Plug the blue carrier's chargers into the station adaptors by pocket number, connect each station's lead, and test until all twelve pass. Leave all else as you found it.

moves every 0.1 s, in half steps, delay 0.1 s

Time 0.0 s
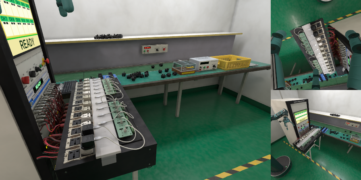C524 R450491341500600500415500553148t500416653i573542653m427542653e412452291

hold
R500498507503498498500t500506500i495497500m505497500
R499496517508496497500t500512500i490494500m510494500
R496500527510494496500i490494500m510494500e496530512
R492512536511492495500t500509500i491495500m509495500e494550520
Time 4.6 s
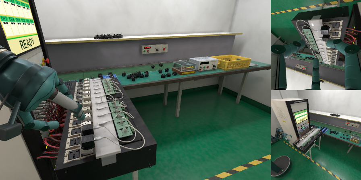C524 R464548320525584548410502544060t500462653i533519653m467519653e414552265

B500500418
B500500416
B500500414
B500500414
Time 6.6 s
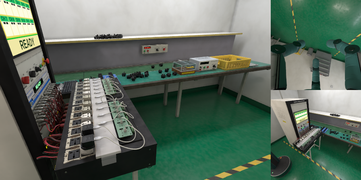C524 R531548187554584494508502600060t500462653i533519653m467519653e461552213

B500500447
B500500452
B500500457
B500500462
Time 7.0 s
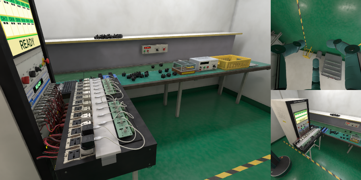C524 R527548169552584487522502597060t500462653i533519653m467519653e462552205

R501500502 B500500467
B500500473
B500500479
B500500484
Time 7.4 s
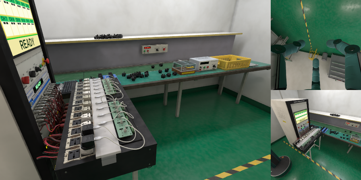C524 R524548158551584482530502595060t500462653i533519653m467519653e462552199

R499498503 B500500490
hold
hold
hold
B501500500
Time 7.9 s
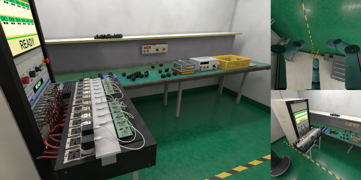C524 R523548156551584481532502595060t500462653i533519653m467519653e462552198

B506500500
B514500500
B522500500
B529500500
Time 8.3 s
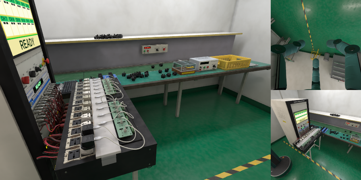C524 R526548159551584481532501595060t500462653i533519653m467519653e466552201

B536500500
B543500499
B548500499
B554500499
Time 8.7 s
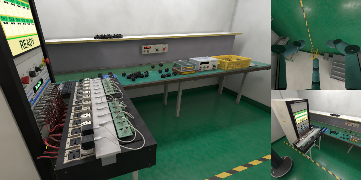C524 R541548168551584481532502595060t500462653i533519653m467519653e480552211

B559500500
B564500500
B567500499
B571500499
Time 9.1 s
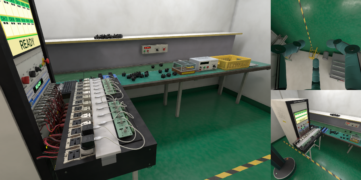C524 R563548183551584481532502595060t500462653i533519653m467519653e502552226

B572500499
B573500499
B574500499
B573500500
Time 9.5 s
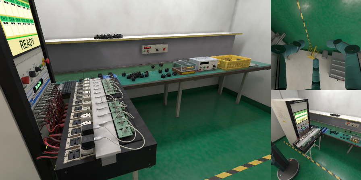C524 R589548200551584481533502594060t500462653i533519653m467519653e529552243

B571500500
B570500499
B567500499
B563500499
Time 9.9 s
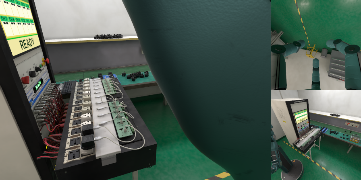C524 R614548216550584481533502594060t500462653i533519653m467519653e553552259

B558500500
B554500500
B548500500
B541500499
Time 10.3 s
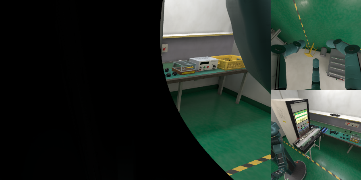C524 R634548229550584481533502594060t500462653i533519653m467519653e573552271

B535500499
B528500500
B521500500
B513500500
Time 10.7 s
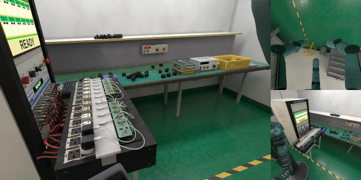C524 R644548236550584481533502594060t500462653i533519653m467519653e583552278

hold
hold
hold
B502500501
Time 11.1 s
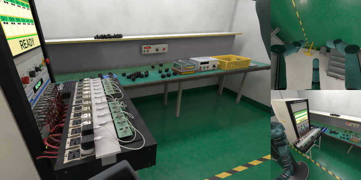C524 R645548236551584481533502594060t500462653i533519653m467519653e584552279

B507500506
B513500513
B520500520
B527501526
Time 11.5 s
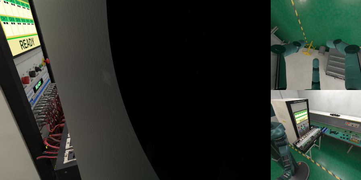C524 R651548243551584483530501595060t500462653i533519653m467519653e589552284

R503500505 B534501532
B540501537
B545502543
B550502549
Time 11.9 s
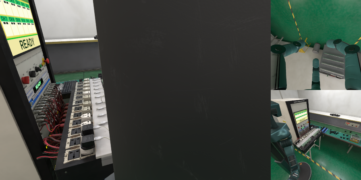C524 R668548267553584488519502598060t500462653i533519653m467519653e602552301

B556503553
B560503556
B564504561
B568504563
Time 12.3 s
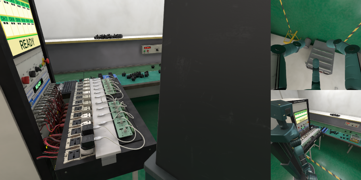C524 R689548306554584497503502600060t500462653i533519653m467519653e618552329

B571504566
B572504567
R498500504 B573505570
B574505571
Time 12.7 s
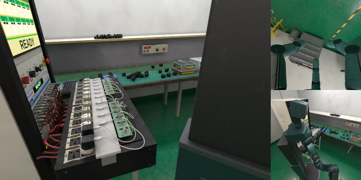C524 R706548359553584508483502598060t500462653i533519653m467519653e631552366

B574505570
B574505569
B573505569
B570505566
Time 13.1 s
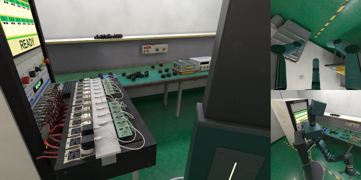C524 R711548415550584519462502593060t500462653i533519653m467519653e636552407

B568505563
B565504559
R498498497 B561504556
B556504553
